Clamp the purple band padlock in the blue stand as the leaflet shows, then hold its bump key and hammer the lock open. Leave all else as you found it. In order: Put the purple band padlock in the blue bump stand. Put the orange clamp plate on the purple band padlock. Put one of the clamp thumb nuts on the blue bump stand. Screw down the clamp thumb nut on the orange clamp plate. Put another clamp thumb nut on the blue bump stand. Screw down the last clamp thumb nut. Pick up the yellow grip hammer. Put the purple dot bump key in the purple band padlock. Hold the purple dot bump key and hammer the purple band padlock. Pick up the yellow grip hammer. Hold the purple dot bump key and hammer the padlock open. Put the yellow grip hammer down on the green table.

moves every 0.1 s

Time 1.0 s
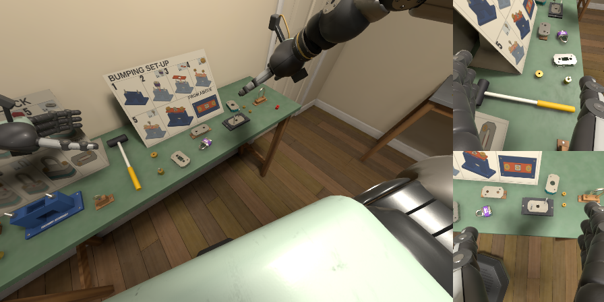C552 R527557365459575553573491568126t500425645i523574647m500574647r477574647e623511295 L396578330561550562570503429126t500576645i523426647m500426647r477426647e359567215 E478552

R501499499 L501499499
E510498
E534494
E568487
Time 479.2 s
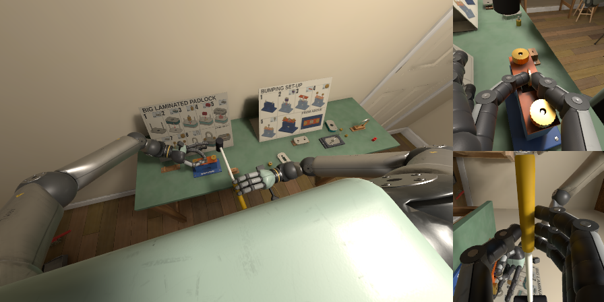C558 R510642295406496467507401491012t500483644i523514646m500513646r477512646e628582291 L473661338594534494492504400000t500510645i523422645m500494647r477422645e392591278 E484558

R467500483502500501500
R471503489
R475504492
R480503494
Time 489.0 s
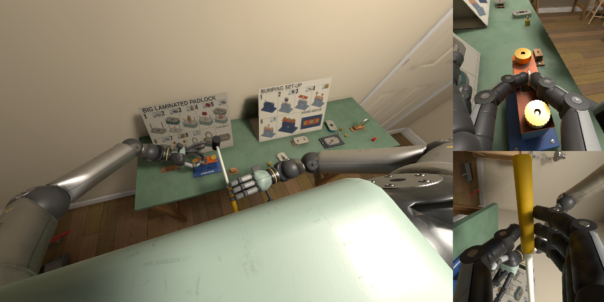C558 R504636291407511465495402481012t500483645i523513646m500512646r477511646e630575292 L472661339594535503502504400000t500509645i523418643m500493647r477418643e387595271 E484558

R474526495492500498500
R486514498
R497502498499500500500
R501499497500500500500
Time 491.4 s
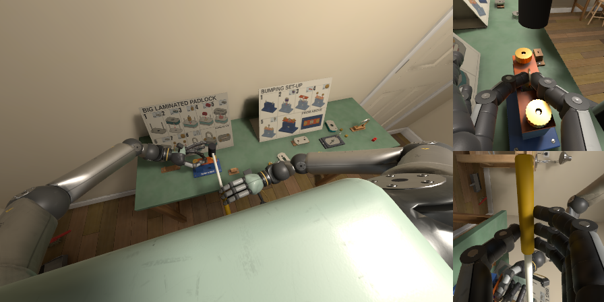C558 R500642289409515461489402486012t500483645i523513646m500513646r477511646e625583295 L473661338594534503502503400000t500510645i523418643m500494647r477418643e388595270 E484558

R500499499
hold
R499500501
hold
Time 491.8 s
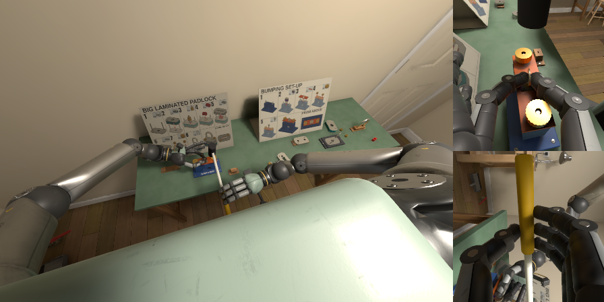C558 R500643289409515461489402486012t500483645i523514646m500513646r477511646e625583295 L473661338594534503502503400000t500510645i523418643m500494647r477418643e388595270 E484558

hold
R509498501
R519498504
R528499506
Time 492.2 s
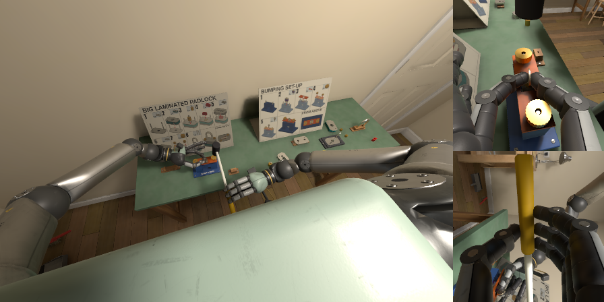C558 R506642290409515461489402486012t500483645i523513646m500513646r477511646e627580294 L473661338594534503502503400000t500510645i523418643m500494647r477418643e388595270 E484558

R532500508
R537502512501499500500
R540504517500498499500
R541507522499498498500
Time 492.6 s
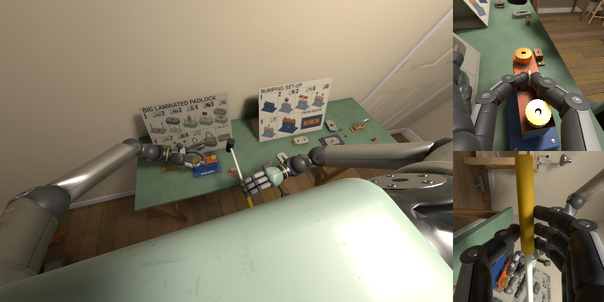C558 R522644297410516460488402486012t500483645i523513646m500513646r477511646e631572292 L472661338594534503502503400000t500510645i523418643m500494647r477418643e388595270 E484558

R538509525499498498500
R538510526499498497500
R538510526500497497500
R538511526499497497500
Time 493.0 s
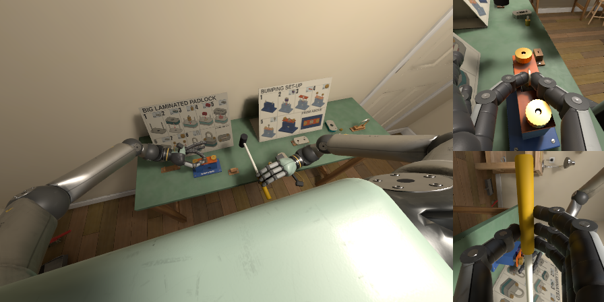C558 R540649309412519457485402488012t500483645i523513646m500513646r477511646e631570293 L472661338594534503502503400000t500510645i523418643m500494647r477418643e388595270 E484558

R536511528499497497500
R530512532498498497500
R520512537497500497500
R506511542496501498500
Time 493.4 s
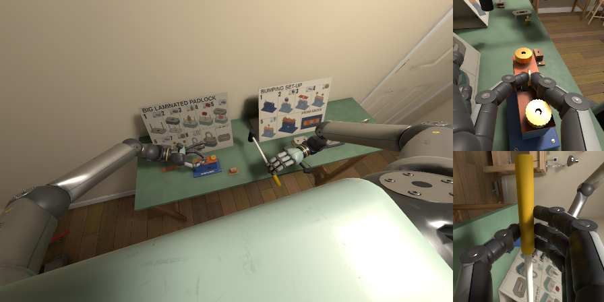C558 R552654324413521455480402492012t500483645i523513646m500513646r477511646e624574303 L472661338594534503502503400000t500510645i523418643m500494647r477418643e387595270 E484558

R495510545496502498500e462511541
R490510546495502498500e456509541
R490510546495502498500
R490511545496503497500
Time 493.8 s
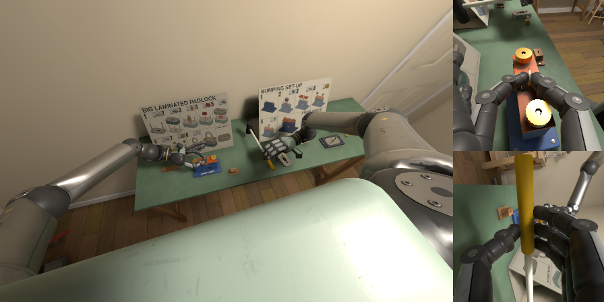C558 R549659345412520457478403501012t500483645i523513646m500513646r477511646e606578319 L472661338594534503502503400000t500510645i523418643m500494647r477418643e388595269 E484558

R490513543497503495500
R490516527501501490500
R489519513506499485500
R491518502509498482500
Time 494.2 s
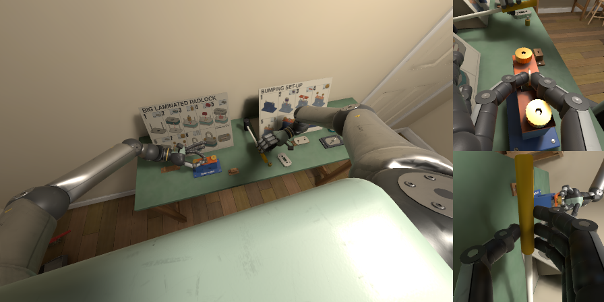C558 R545667355416535458462408499012t500483645i523513646m500513646r477511646e594582326 L473661338594534503502503400000t500510645i523418643m500494647r477418643e388595269 E484558

R492514497510498482500
R493511496511498482500
R494509496512499483500
R493508497512499483500
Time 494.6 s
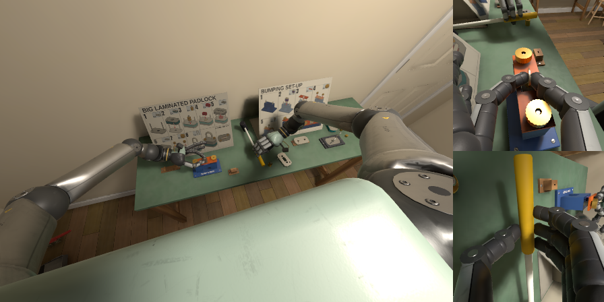C558 R543673354430562464440422484012t500483645i523513646m500513646r477511646e604579320 L472661338594534503502503400000t500510645i523418643m500494647r477418643e387595269 E484558

R492508497511499483500
R491507497510500482500
R492506497509501482500
R492505497509501482500
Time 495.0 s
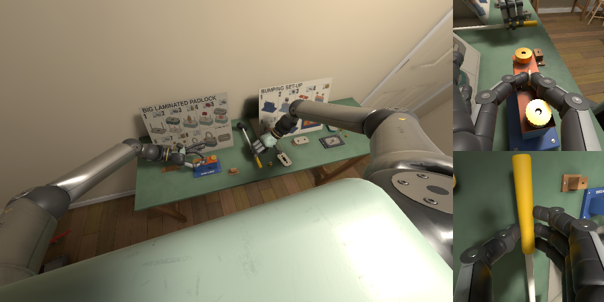C558 R540677353450582474421444474012t500483645i523513646m500513646r477511647e610577317 L473661338594534503502503400000t500510645i523418643m500494647r477418643e388595269 E484558

R492505497508501482500
R492504497507501481500
R492504497506501480500
R492503497505501481500
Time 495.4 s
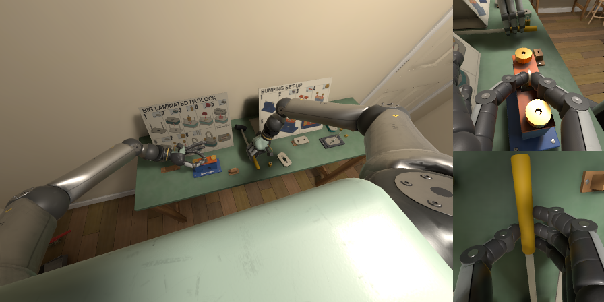C558 R537679353475595483409471471012t500483645i523513646m500513646r477512647e606576321 L472661338594534503502503400000t500510645i523418643m500494647r477418643e388595269 E484558

R492503496505501482500
R493502497504501483500
R494502497503500483500
R494501498502500485500e465497519
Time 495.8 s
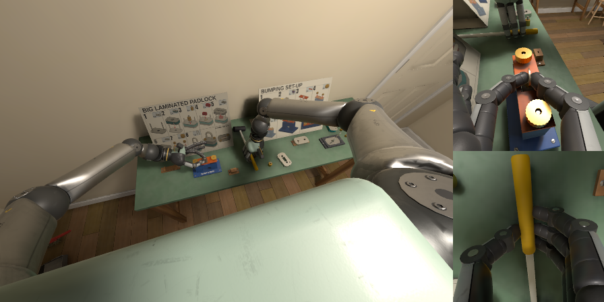C558 R535680352500599489404496471012t500483645i523513646m500513646r477512647e595578327 L473661338594534503502503400000t500510645i523418643m500494647r477418643e388595269 E484558

R495501498502501487500e465493519
R497501499502501489500e470493515
R497501498501500490500
R498499498501500492500e476498509
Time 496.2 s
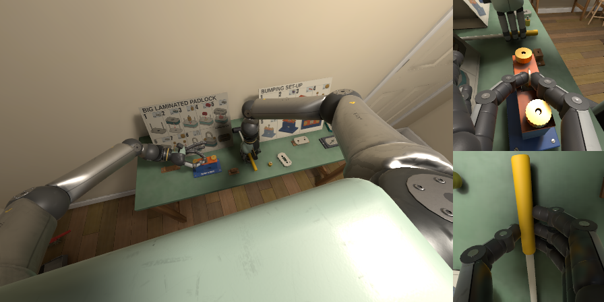C558 R534681352516598491405513472012t500483645i523513646m500513646r477512647e583575333 L473661338594534503502503400000t500510645i523418643m500494647r477418643e388595269 E484558

R498499498501500495500
R499499499500500497500
hold
hold
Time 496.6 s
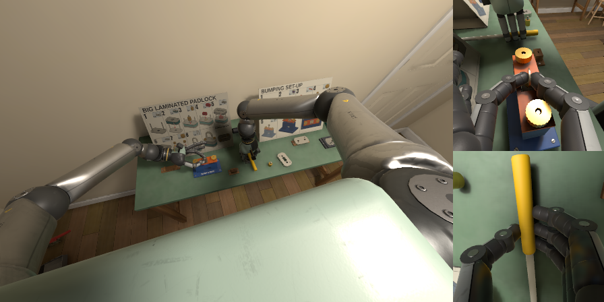C558 R534681352519598491405516472011t500483645i523513646m500513646r477512647e578575335 L473661338594534503502503400000t500510645i523418643m500494647r477418643e388595269 E484558

hold
hold
hold
R501500498
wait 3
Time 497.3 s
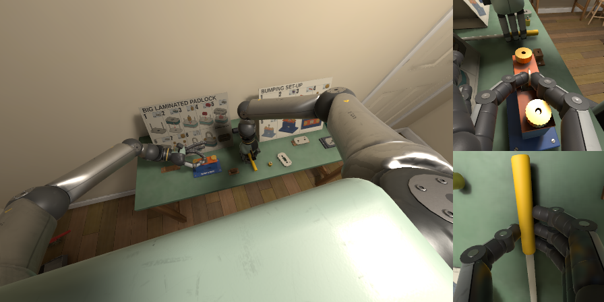C558 R534681352519598492405516472011t500483645i523513646m500513646r477512647e579575335 L473661338594534503502503400000t500510645i523418643m500494647r477418643e388595269 E484558

R500499498500501498500e492496503
R500500498500502496500e485495505
R500500498501502494500
R500500498501502493500e477498506
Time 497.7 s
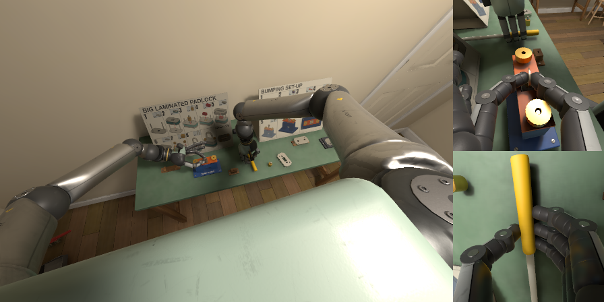C558 R534681352525596492406523474012t500483645i523513646m500513646r477512646e575574336 L473661338594534503502503400000t500510645i523418643m500494647r477418643e388595270 E484558

R500500498501502492500
R501500499502502493500e477497505
R501501498501502495500
R501501498500501496500e486498502
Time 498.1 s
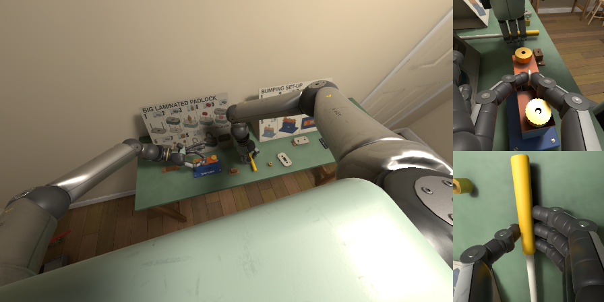C558 R534681352533594493408531477011t500483645i523513646m500513646r477512646e567572338 L473661338594534503502503400000t500510645i523418643m500494647r477418643e388595269 E484558

R502501499500501497500e490499501
R502500499e493499501
Re497501500
hold
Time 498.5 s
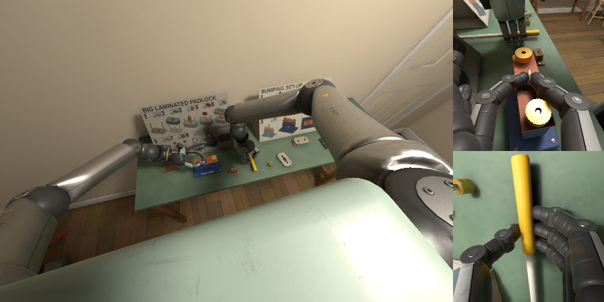C558 R534681352535593494408533478011t500483645i523513646m500513646r477512646e565571338 L473661338594534503502503400000t500510645i523418643m500494647r477418643e388595269 E484558

hold
Rt500517493i500492497m500492497r500493498
Rt500506498i500497499m500497499r500497499
Rt500499500i500501500m500501500r500501500
hold
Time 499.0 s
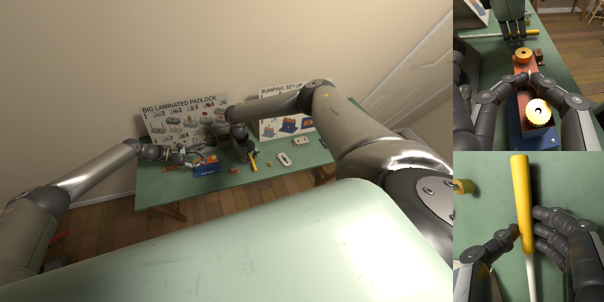C558 R534681352535593494408533478015t500481645i523513646m500514646r477512646e565571338 L473661338594534503502503400000t500510645i523418643m500494647r477418643e388595269 E484558

Rt500500499i500501500m500501500r500501500
Rt500500499i500501500m500501500r500502500
Rt500498500i500503500m500503500r500504501
Rt500494500i500508500m500508500r500511501
Rt500492499i500509500m500509500r500515501
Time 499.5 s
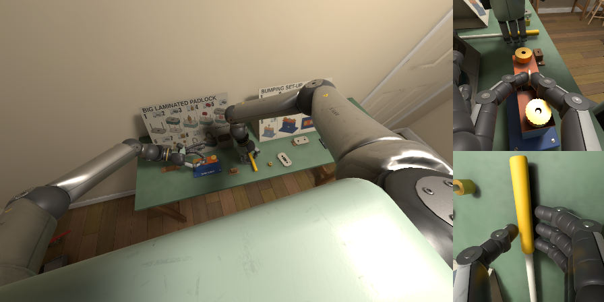C558 R534681351535593493408533478024t500477645i523519646m500519646r477515645e565571338 L473661338594534503502503400000t500509645i523418643m500494647r477418643e388595269 E484558

Rt500494499r500516501
Rt500498500r500516502
R499501499m500504501r500515503
Rr500514504
Rr500515504
R499501499t500501500m500503501
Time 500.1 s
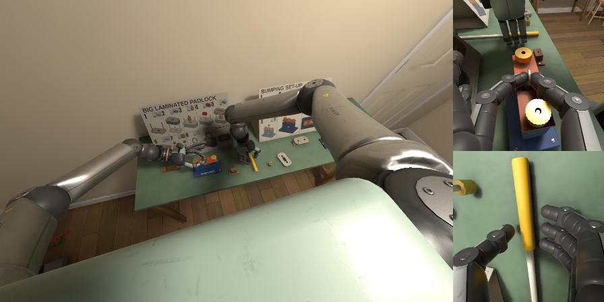C558 R534681352535593494408533478031t500474645i523524646m500523646r477521644e565571339 L473661338594534503502503400000t500509645i523418643m500494647r477418643e388595270 E484558

R499496499m500503501r500516504
R499491499r500516504e499491502
R500493499m500501500r500513503e497492502
R500497499m500499499
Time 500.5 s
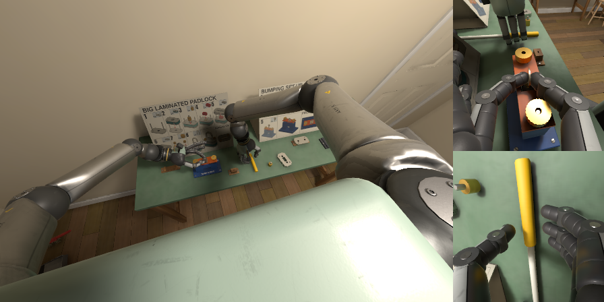C558 R534678352535593493408533478033t500474645i523524646m500525647r477534648e565569339 L473661338594534503502503400000t500510645i523418643m500494647r477418643e388595269 E484558

Rr500494499
Rm500499500r500492499
Rt500501500i500499500m500499500r500496498
R500499499501500502500t500503500i500498500m500497500r500496499
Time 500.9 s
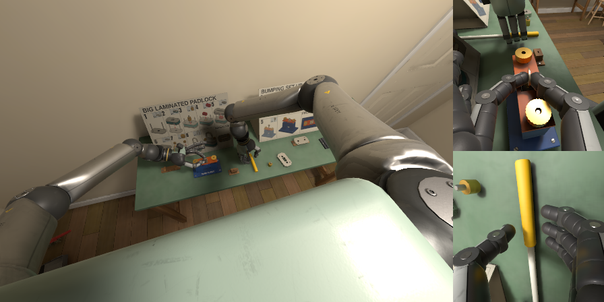C558 R534679351535593493408533478032t500474645i523523646m500524647r477529647e565569339 L473661338594534503502503400000t500509645i523418643m500494647r477418643e388595269 E484558

R501500499502499505500r500494499e512494500
R502500499502499507500r500495500
R503500499502499508500r500495500
R503500499503498510500t500502500m500499500r500499500
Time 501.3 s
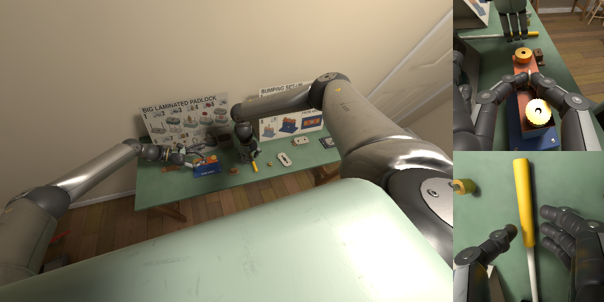C558 R535679351526596496406525477027t500477645i523522646m500522646r477524647e573566338 L473661338594534503502503400000t500509645i523418643m500494647r477418643e388595269 E484558

R503501499503498511500t500500501m500500501r500498500
R503500499503499511500t500499500m500500501
R503500498503499510500t500499500
R502500499503499509500r500499500
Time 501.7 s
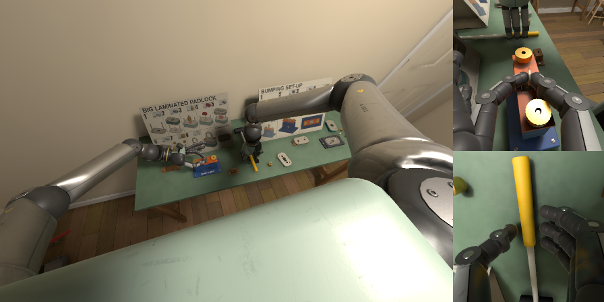C558 R536679351511599501404511476027t500477645i523522646m500522647r477522647e586565335 L473661338594534503502503400000t500509645i523418643m500494647r477418643e388595269 E484558

R502501499503499508500m500500499
R502501499502499507500
R501501499501499505500
R501505499501499503500
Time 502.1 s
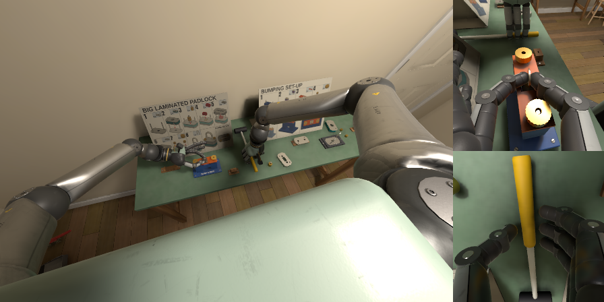C558 R536680351501600504403502475027t500477645i523522646m500521646r477522647e594565331 L472661338594534503502503400000t500509645i523418643m500494647r477418643e388595269 E484558

R501508498501500502500
R500505499
hold
R500500499i500500501
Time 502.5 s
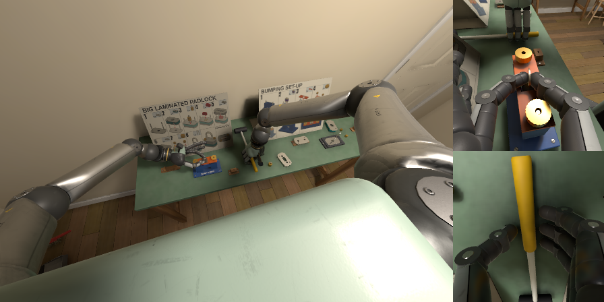C558 R536682351499600505403500475027t500477645i523521646m500521646r477522647e595567331 L473661338594534503502503400000t500509645i523418643m500494647r477418643e388595269 E484558

R500500499
Rt500502500i500500501m500499500r500498500
Rt500505500i500497500m500496500r500495500
Ri500496500
Rt500505500i500495500m500496500r500495500
Rt500505500i500496500m500496500r500495500
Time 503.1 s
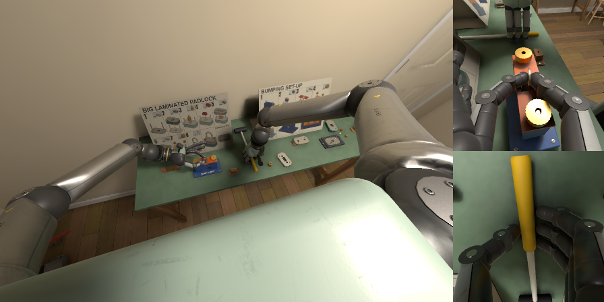C558 R536682351499600505403500475018t500482645i523518646m500517646r477516647e595567331 L473661338594534503502503400000t500509645i523418643m500494647r477418643e388595270 E484558

Rt500505500i500496500m500496500r500495500
Rt500500499i500496500m500496500r500499500
Rt500499499i500496500m500501500r500500499
Rt500502499i500501500m500499500r500498499
Rt500512496i500497499m500496498r500494498
Rt500520492i500493497m500491496r500489496
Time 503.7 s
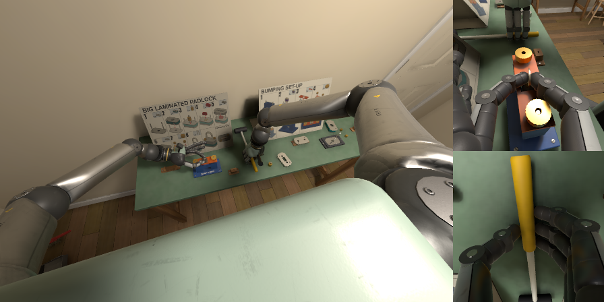C558 R536682351499600505403500475014t500483645i523516646m500515647r477515647e595567331 L473661338594534503502503400000t500509645i523418643m500494647r477418643e388595270 E484558

Rt500524489i500489496m500488495r500486495
Ri500489496
Rm500488496
Rt500521490i500489496
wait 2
R498499501499500503500
